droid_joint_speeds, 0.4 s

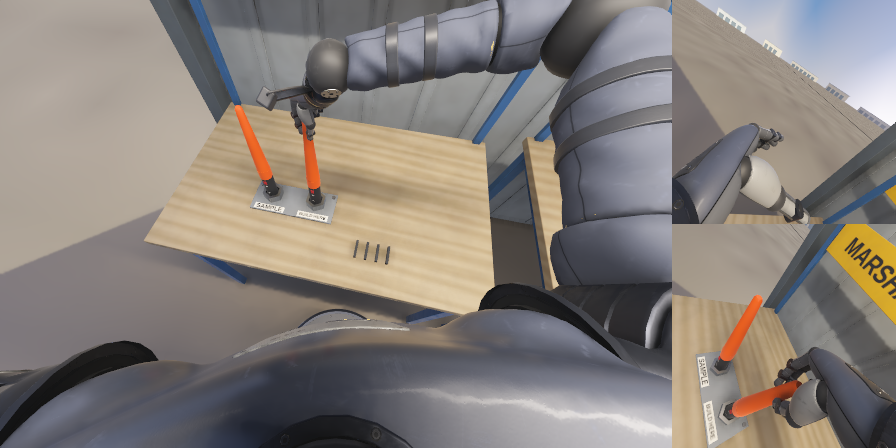R joints 101 23 -108 100 62 -58 70, 568 -3 335, 0 0 -100, 94 34 0, 13, tips 14 32 124, 24 59 125, 7 62 125, -9 40 58, -21 40 52. L joints -9 66 53 143 41 -92 120, 423 455 610, 93 -15 -35, -17 -98 -3, 96, tips 15 12 123, 21 -106 124, 4 -106 125, -13 -107 122, -28 -104 102. Torso joints 858. Base. Head -8 64. Camera 112 -9 748, 44 -6 -90, -14 -99 0

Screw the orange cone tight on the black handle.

[-0.03, -0.45, 0.06, -0.27, 0.08, -1.07, 1.47, 1.00, 0.000, 0.000, 0.000, 0.000, 0.000, 0.000, 0.000, 0.000, 0.000, 0.000, 0.000, 0.000, -0.001, 0.002, -0.002, 0.01, 0.03, 0.00, 0.00, 0.02, -0.02, 0.02, 0.00, 0.000, 0.000, 0.000, 0.000, 0.000, 0.000, 0.000, 0.000, 0.000, 0.000, 0.000, 0.000, 0.000, 0.000, 0.000, -0.007, 0.000, 0.000, 0.000, 0.00, 0.00]
